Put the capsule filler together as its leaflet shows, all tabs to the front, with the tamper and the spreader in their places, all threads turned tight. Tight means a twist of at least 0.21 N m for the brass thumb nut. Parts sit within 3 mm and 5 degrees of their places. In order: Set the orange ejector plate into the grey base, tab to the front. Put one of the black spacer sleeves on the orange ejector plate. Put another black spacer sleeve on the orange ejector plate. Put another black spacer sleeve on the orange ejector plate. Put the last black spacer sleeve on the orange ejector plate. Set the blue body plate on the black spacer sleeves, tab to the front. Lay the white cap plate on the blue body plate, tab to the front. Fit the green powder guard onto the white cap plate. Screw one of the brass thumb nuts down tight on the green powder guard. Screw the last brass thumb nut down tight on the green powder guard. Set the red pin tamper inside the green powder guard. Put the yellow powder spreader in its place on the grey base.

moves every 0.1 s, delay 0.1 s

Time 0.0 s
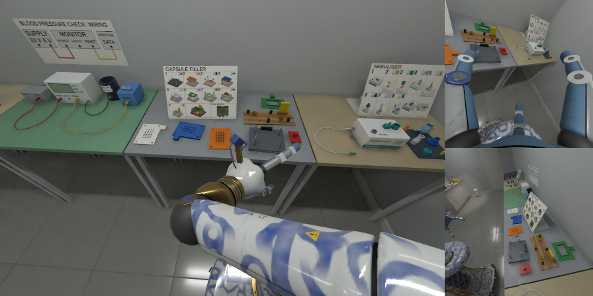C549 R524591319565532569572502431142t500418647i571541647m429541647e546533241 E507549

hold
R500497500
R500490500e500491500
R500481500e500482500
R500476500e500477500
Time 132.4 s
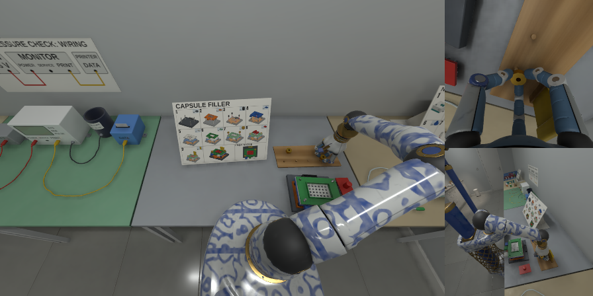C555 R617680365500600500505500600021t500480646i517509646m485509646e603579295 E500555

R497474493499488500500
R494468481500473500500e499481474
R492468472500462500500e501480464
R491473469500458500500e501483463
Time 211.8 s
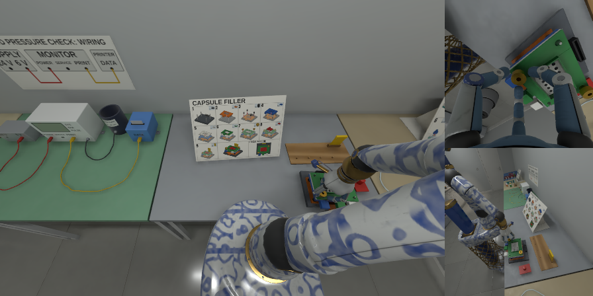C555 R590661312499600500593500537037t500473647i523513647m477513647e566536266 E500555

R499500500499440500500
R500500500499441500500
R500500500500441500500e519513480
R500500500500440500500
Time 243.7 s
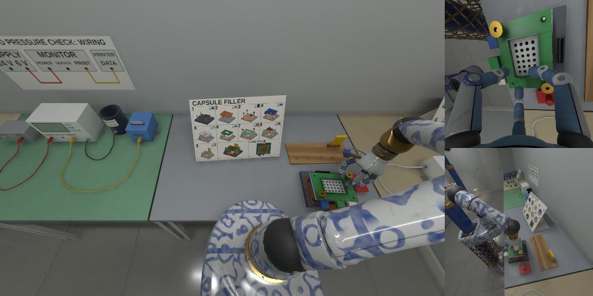C555 R614654321480595477562530573038t500473646i524514647m477514646e590554275 E500555

R510501505495456501500
R510501506495456501500e502505510
R510501505495456500500e501503507
R511501504495456499500e498499504
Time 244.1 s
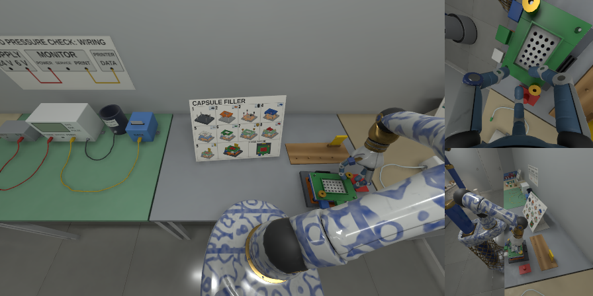C555 R619654323497593463505537593038t500473646i524514647m477514646e592557280 E500555

R511501505495455498500e495495501
R511501505496455497500e494493497
R512501504496455496500e493491492
R513501504496455496500e492490488
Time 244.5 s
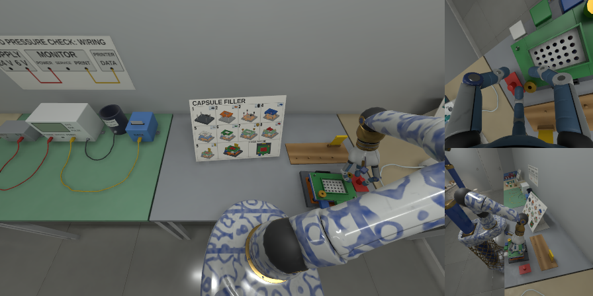C555 R624655325523590464450543575038t500473646i524514647m477514646e591556281 E500555

R515501504497455496500e492489484
R516501505498456495500e493489480
R521503506499459495500e497494479
R527507508500463496500e504501480
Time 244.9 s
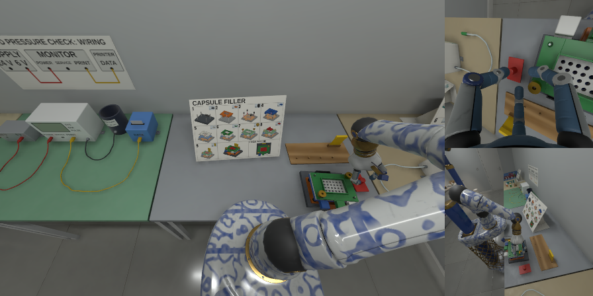C555 R631655327547587483418550529038t500473646i524514647m477514646e588552275 E500555

R530518508500476498500e515514490
R528530508e525525502
R520532507501498499500
R510525503
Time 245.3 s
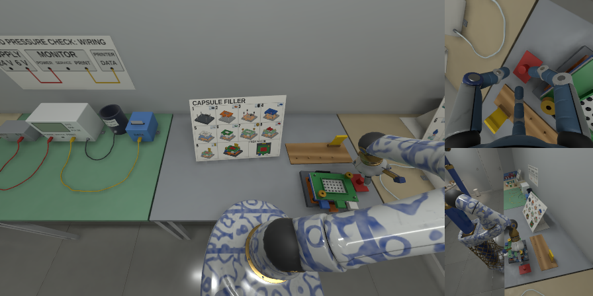C555 R643662331552585500415552498038t500473646i524514647m477514646e594557271 E500555

R502512500
R500504499500501500500
R500501500
hold
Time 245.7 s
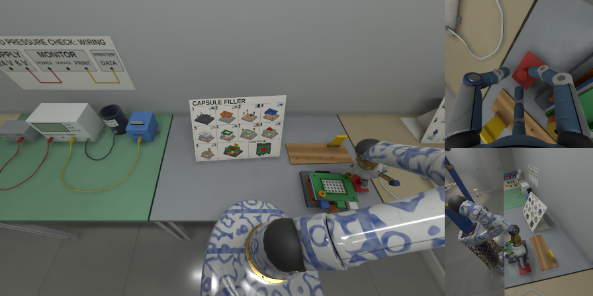C555 R645669332553585501415553498038t500473646i524514647m477514646e598561273 E500555

hold
R502508501
R503516501
R503520501
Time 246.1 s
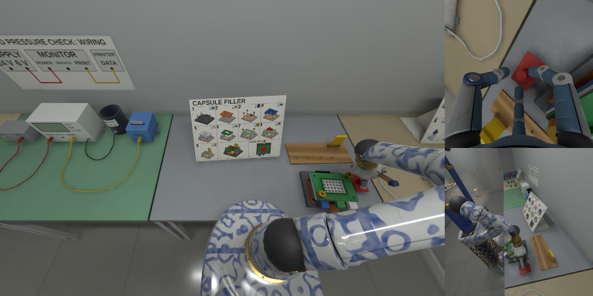C555 R646671333553585501415553498038t500473646i524514647m477514646e598562274 E500555

R501518501e509514503
R500511500
R500504500
hold
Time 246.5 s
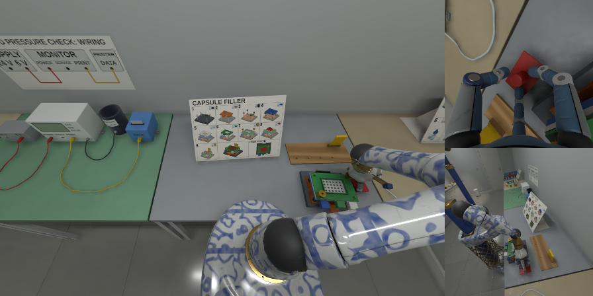C555 R646677333553585501415553498038t500473646i524514647m477514646e602567275 E500555

hold
Rt500502500i498499500m502499500
Rt500504500i496498500m504497500
Ri496498500
Rt500504500i496498500m504497500
Rt500504500i496497500m504498500
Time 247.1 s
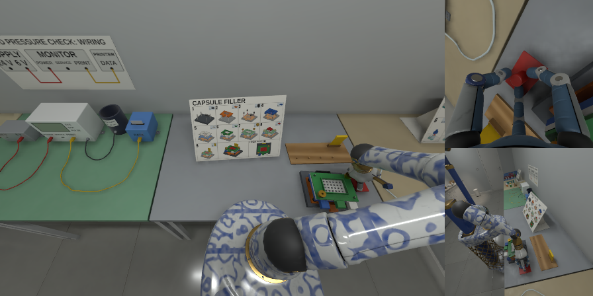C555 R646677333553585501415553498030t500477646i520512647m480512646e602567275 E500555

Rt500504500i496497500m504498500
Rt500499500i495497500m504498500
Ri495498500m499500500
Rt500502499i498500499m502499499
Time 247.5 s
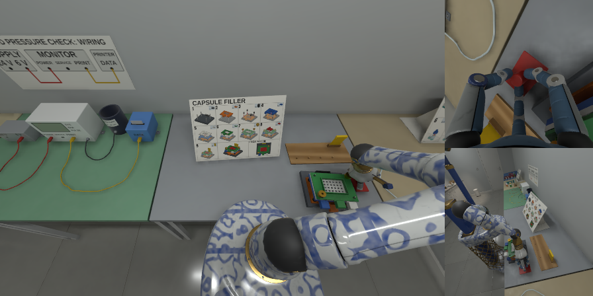C555 R646677333553585501415553498024t500478647i516509647m483510647e602567275 E500555

Rt500507498i494497496m507496496
Rt500510497i490495495m511494495
Rt500508497i490495495
R500499500500501500500
R500491500500505500500
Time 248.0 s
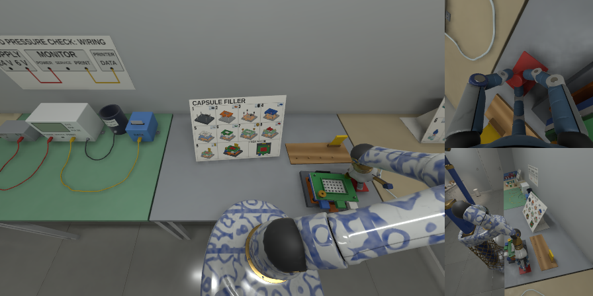C555 R646677333553585501415553498021t500480646i515508646m483510646e602567275 E500555

R501481501500512500500
R501473502500525499500i490494495m511494495
R501470502500538500500e495500522
R500470503500545500500t500508497i489494494m512493494e499507526
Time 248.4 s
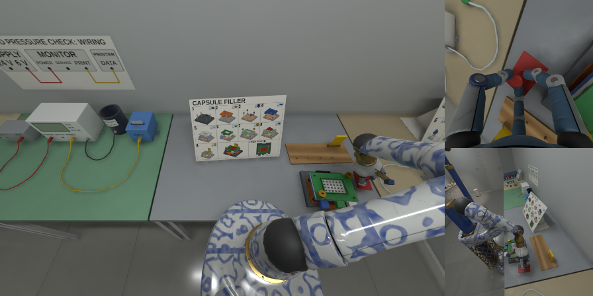C555 R647669333552585487418553520021t500481646i515508646m484510646e599565278 E500555

R500473503500546500500t500510496i487493493m513492493e501512528
R501476502500547500500m514492493e501515530
R501478501500547500500e502519528
R500479501499547500500e503523526
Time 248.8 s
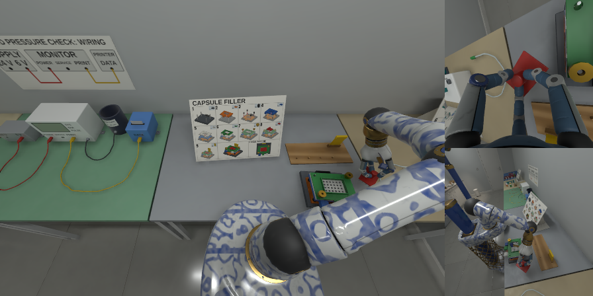C555 R646658332532585459448552567021t500481646i515508646m484510646e599568289 E500555

R499479500499546500500e504524524
R497481499500546500500e504523520
R494484497500546500500e504522515
R491486496500547500500e505520508
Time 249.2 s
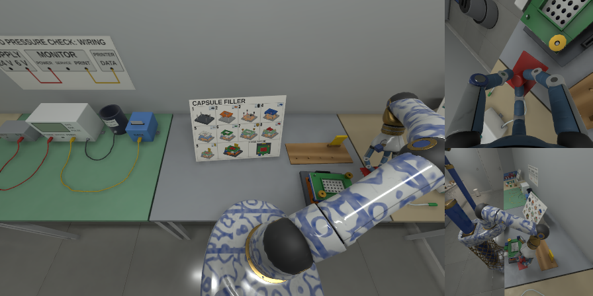C555 R644650332499585448501552585021t500481646i515508646m484510646e601578298 E500555

R489489495499546500500e506516500
R487492493499545500500
R486495493500546500500
R485497493500546500500
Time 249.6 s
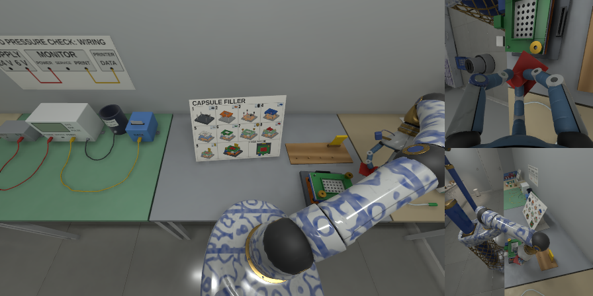C555 R638646330467585459553553566021t500481646i515508646m484510646e603584299 E500555

R484499492500547500500
R483499492501546500500e503475454
R483500491501546500500i486494493
R482500491501547500500
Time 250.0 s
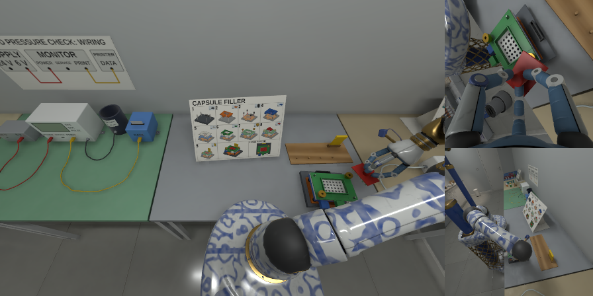C555 R631645329449585487583553520021t500481646i515508646m484510646e605577285 E500555

R481500491501547500500
R480499491501547500500
R479500491501547500500e467460461
R478500491501547500500e460459466
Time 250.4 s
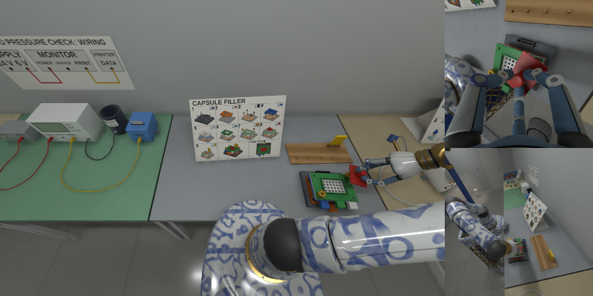C555 R623645326452585522577553464021t500481646i515509646m484510646e598562267 E500555

R476500491501546500500e454459474
R474501491500546500500e449461484
R473504491500546500500e446464491
R474509491500543500500e452472497
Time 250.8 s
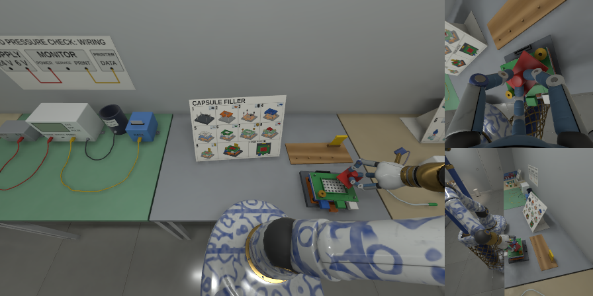C555 R614646324476585548537553424021t500481646i515509646m484510646e580545256 E500555

R478513492500538500500
R486514495500527500500
R492511497499517500500
R497506499500508500500
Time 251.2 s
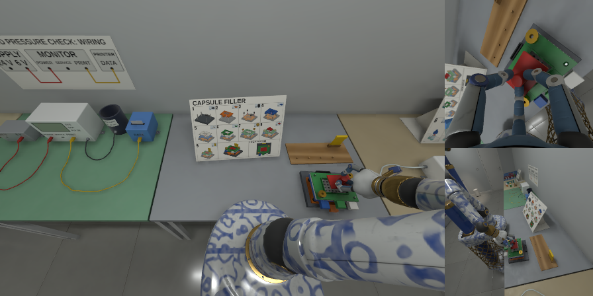C555 R607651322501585553498553415021t500481646i514509646m484510646e565537255 E500555

R499502500
hold
hold
Ri487495494
hold
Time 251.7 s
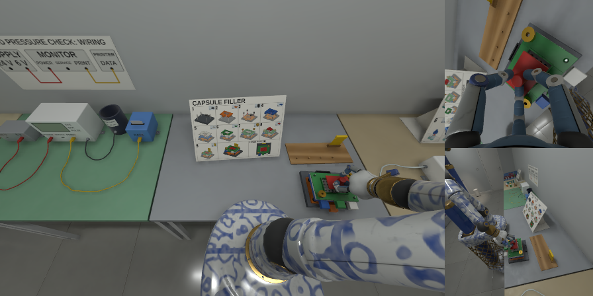C555 R607652322504585553494553416021t500481646i514509646m484510646e565536255 E500555

hold
R500505501499500500500
R500510501498500500500
R500512502498501500500
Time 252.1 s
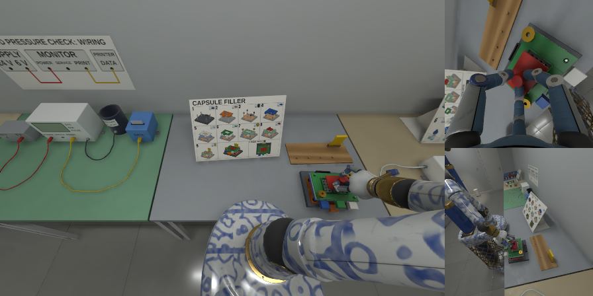C555 R607653322503585553494553415021t500482646i514509646m484510646e566537255 E500555

R500512502498501500500
R500509501
R500505500m515492492
R500504499
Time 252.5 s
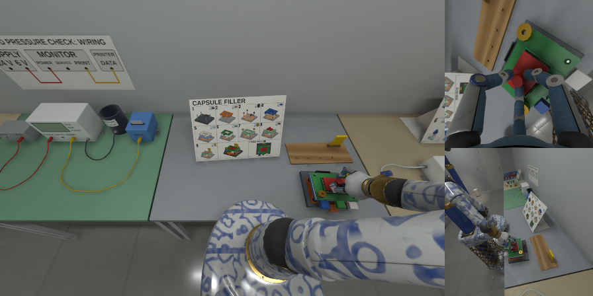C555 R607658322504586551493551414021t500482646i514509646m484510646e570539256 E500555

R500505500
R500508500
R499509500
R499506499
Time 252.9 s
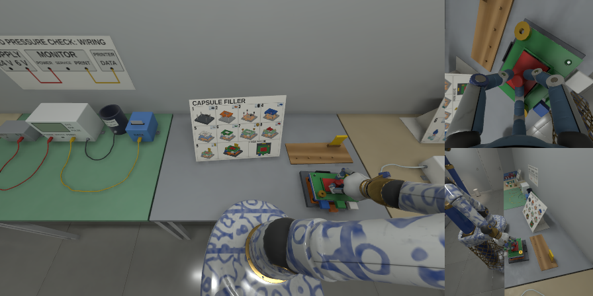C555 R607660322504586551493551414021t500482646i515509646m484511646e573540255 E500555

R500502500
hold
hold
R499500500t500507497i490496496m511494495
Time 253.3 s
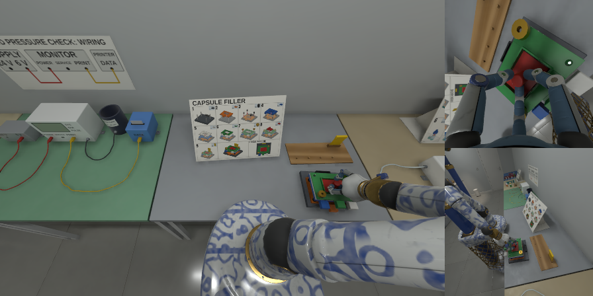C555 R607662322504586551493551414021t500482646i515509646m484511646e574541254 E500555

Rt500502499i496499499m504498499
Rt500499500i501500500m499500500
Rt500499500i501501500m499501500
Rt500498500i501501500m498501500
R500500500t500498500i501501500m498501500
Rt500494500i506504499m495502500
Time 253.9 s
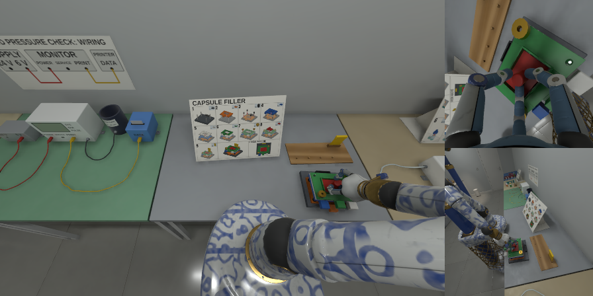C555 R607662322504586551493551414026t500479646i517510647m482512647e574541254 E500555

Ri507504499m495502500
Ri505503500
hold
R500499500t500499500i501500500m499500500
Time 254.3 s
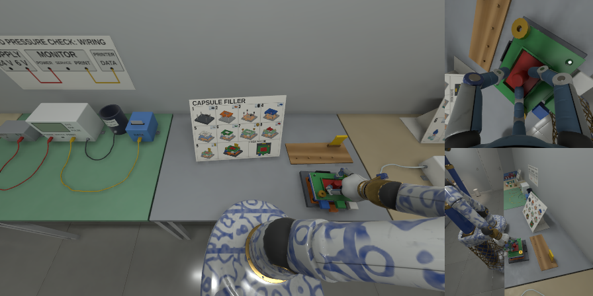C555 R607662322504586551493551414037t500474646i523514647m477514647e574541254 E500555

R500494500
R500488500
R500486500
R500488500
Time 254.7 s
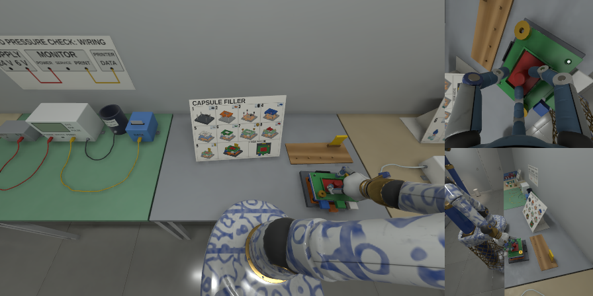C555 R607659322504586550493551414038t500473646i524514646m477514647e572540255 E500555

hold
R500498500
hold
hold
R504494506499493502500t500501500i498499500m502498499
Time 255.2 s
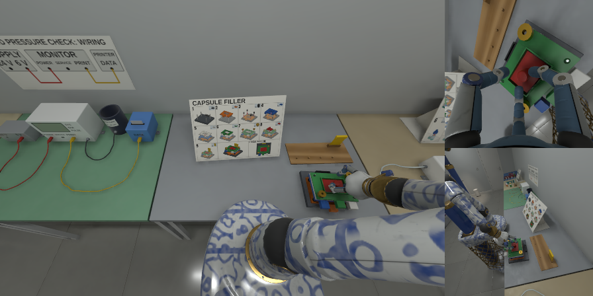C555 R607657322504586550493551414038t500473646i524514646m477514647e568538256 E500555

R507488513498484504500t500505499i494496498m507496498
R512488523496473507500t500501500i498499500m502499500e526513516
R516491530494464509500t500505499i494497498m506497498
R518495532492459509500t500498501i502501501m497502501
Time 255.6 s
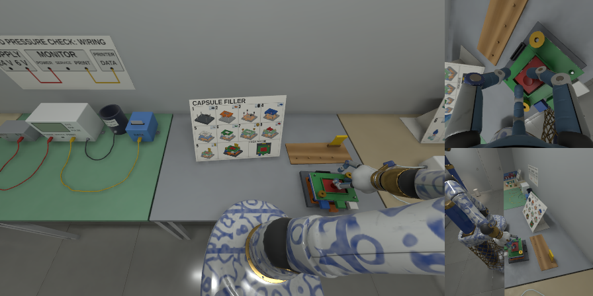C555 R609653327489587548509549413031t500476646i520512646m481511646e573540261 E500555

R516498531491458507500t500498501
R514499530489458506500
R514499528489458504500
R512499528488458503500
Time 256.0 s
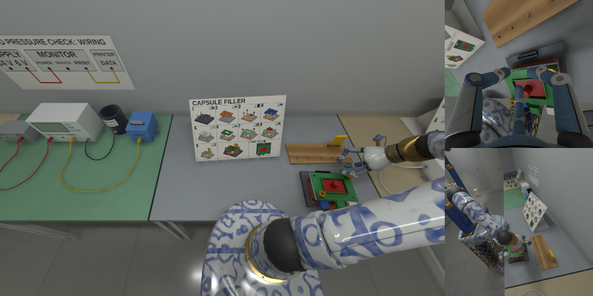C555 R615651339458589519554542426034t500474647i521512646m479513646e592556277 E500555

R510499528488458501500e512550561
R509500527488458499500
R509501526488458497500
R507500526489458495500
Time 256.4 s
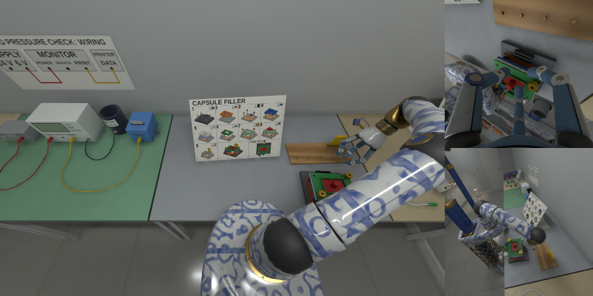C555 R620651349457587477587534464035t500474647i522513646m478513647e598576302 E500555

R507500525489457494500
R507500524490457492500
R507500525492457491500
R508500525494456490500
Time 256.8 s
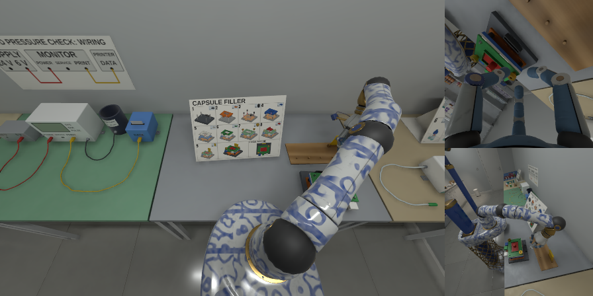C555 R624652358488583446596525516035t500474647i522513646m478513647e588591324 E500555

R509501525495456489500e480476506
R509502524497456488500e484466497
R509502525499456488500e486462492
R510503525501457488500e488463488
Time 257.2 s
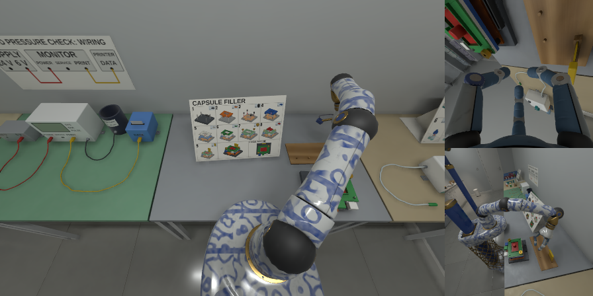C555 R629652368535577446572515568035t500474647i522513646m478513647e579584328 E500555

R512505526503457488500e491466485
R512508526504460490500e495472485
R510510524504464492500e498480487
R506512517504474495500
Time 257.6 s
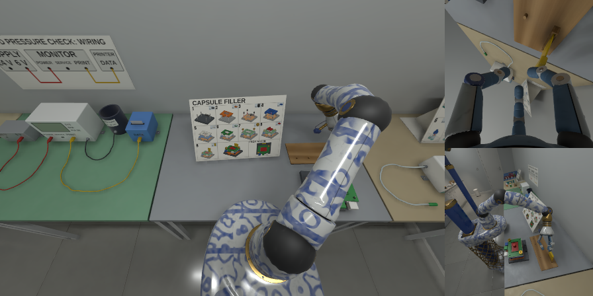C555 R635654380571568479524505597035t500474647i522513646m478513647e575571324 E500555

R504512509503484498500
R502507503502492500500
hold
hold
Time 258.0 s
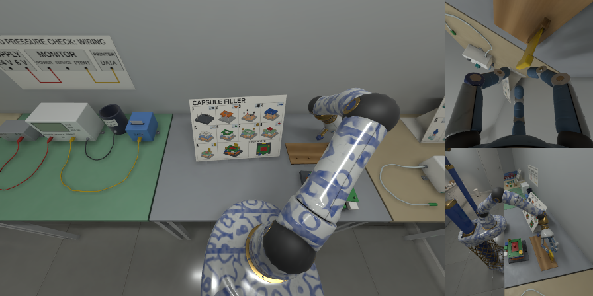C555 R637658385577564501498500600035t500474647i522513646m478513647e575569322 E500555

hold
hold
R502505501501500499500
R503510502501500498500
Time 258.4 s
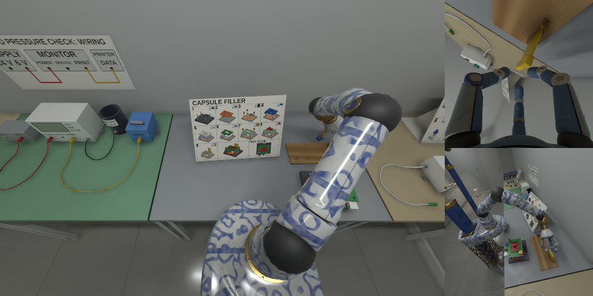C555 R637658385577564502498500600035t500474647i522513646m478513647e575568321 E500555

R503515502501500498500
R503516502501500498500
R502514501
R501511500
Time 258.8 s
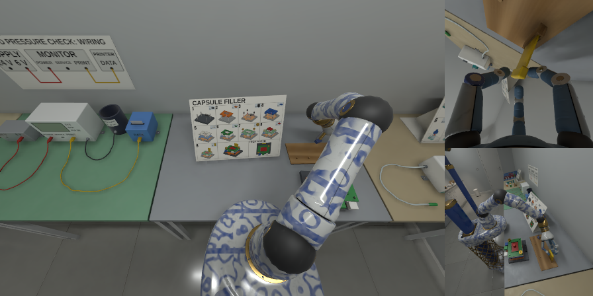C555 R639664386578562503498498600035t500474647i522513646m478513647e575572324 E500555

hold
R499502500
hold
hold
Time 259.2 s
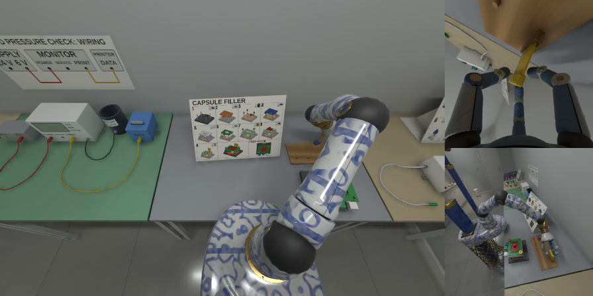C555 R639667386578562503498498600035t500474647i522513646m478513647e575574325 E500555

Rt500503500i498499500m502498500
Rt500505500i496498500m504497500
Rt500505500m504497500
Rt500505500i496498500m505498500
Rt500505500i496498500m505498500
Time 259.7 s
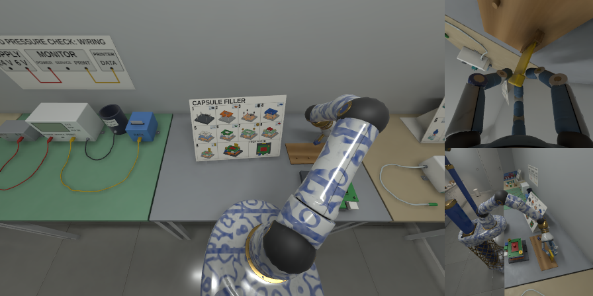C555 R639667386578562503498498600026t500479647i519511646m481510647e575574325 E500555

Rt500505500i496498500m505498500
Rt500505500i496497500m505497500
Rt500500499i496497500m505496500
Ri496497500m505496499
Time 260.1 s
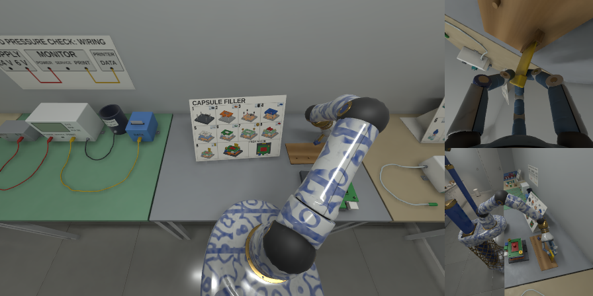C555 R639667386578562503498498600017t500484647i514508647m486509648e575574325 E500555

Rt500500499i495498500m506495499
Rt500501500i495498500m506496499
Rt500501500i495497500m506496499
Rt500501500i500500499m506495499
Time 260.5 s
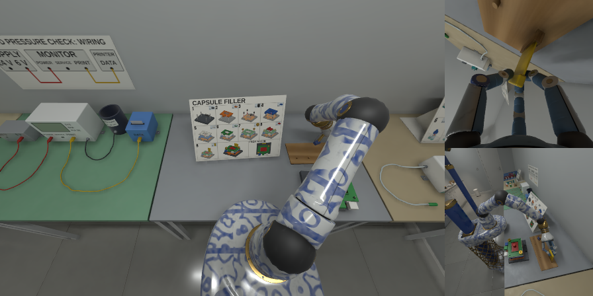C555 R639667386578562503498499600012t500481647i510506647m491507648e575574325 E500555

Rt500505498i496497497m504496497
Rt500509496i491494494m508494494
Rt500513494i487492492m512492491
R500498500t500513494m512491492
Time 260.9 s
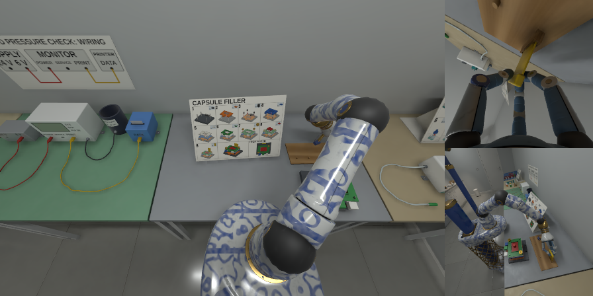C555 R639667386578562503498499600008t500482647i508505646m494505647e575574325 E500555

R500488500i489492493m510491493
R499477498
R492467488500501502500
R483464476500501503500e493463474
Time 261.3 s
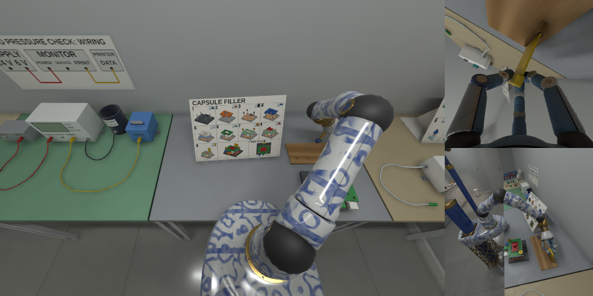C555 R638661386578562503498498600007t500482647i507505646m494505646e575571324 E500555

R474474462500502505500
R467489452499503508500
R463499447499504509500
R462503446499505510500i490491493m509490493
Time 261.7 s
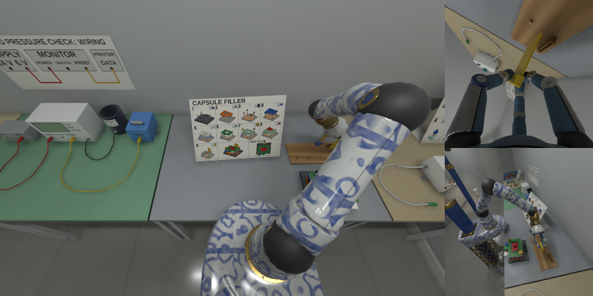C555 R626652369573568501500498600007t500482647i507505646m494505646e570555312 E500555

R465504449499504509500
R470504456499503507500e489481477
R477504468499503505500
R486503480
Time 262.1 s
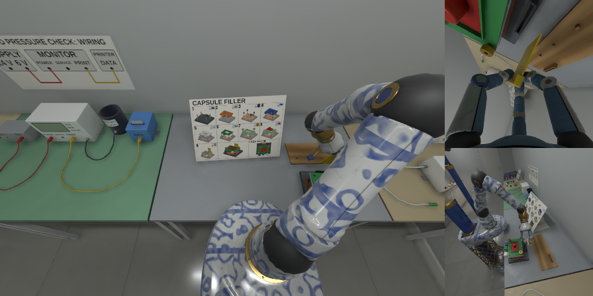C555 R613654350566575498504499600007t500482647i507505646m494505646e564545301 E500555

R493502491i491490493
hold
hold
R500500500
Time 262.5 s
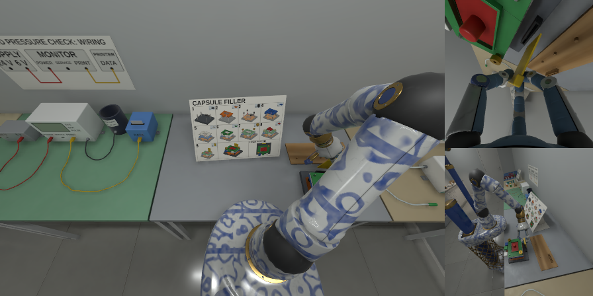C555 R610654346565576496506500600007t500482647i507504646m494505646e563543299 E500555

Rt500513494i491491494m508490494
hold
hold
R502502497497502498500
R504504494495503495500
